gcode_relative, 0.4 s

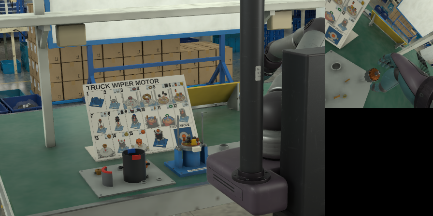R 677 -310 174, 1 0 -100, 100 1 1, 68, tips 15 6 125, 21 88 126, 4 88 125, -13 89 121, -28 90 109. Base. Camera -1074 771 662, 90 -36 -24, -38 -93 -3

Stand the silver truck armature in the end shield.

G91 G1 X0.9 Y1.4 Z-22.5 A0.0 B0.0 C0.0 S68.2
